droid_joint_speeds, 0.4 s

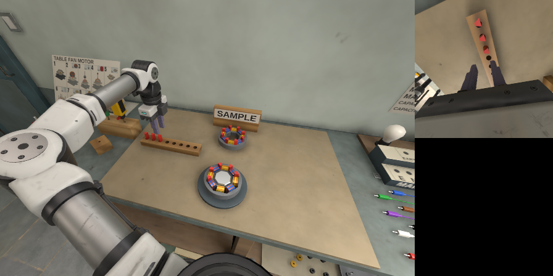R joints -77 107 93 82 73 90 -89, 714 335 124, 0 0 -100, 100 -9 0, 30. Torso joints 604. Base. Head 14 43. Camera 251 20 552, 71 18 -68, 24 -97 0

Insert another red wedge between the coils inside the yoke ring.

[0.06, -0.08, 0.09, -0.15, 0.05, -0.06, -0.05, 0.73, 0.000, 0.000, 0.000, 0.000, 0.00, 0.00]
